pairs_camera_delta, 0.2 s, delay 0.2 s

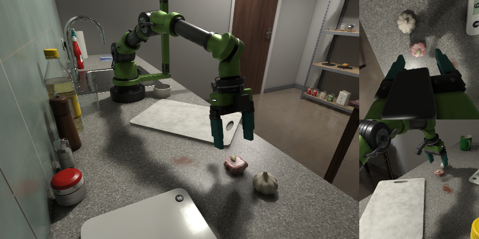R 138 50 519, 12 97 21, -91 19 -37, 82. Camera 372, 0 -89 -46

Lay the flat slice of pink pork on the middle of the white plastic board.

position x=+7 y=+20 z=+6 rotation rx=-0.5 ry=+0.0 rz=-0.2
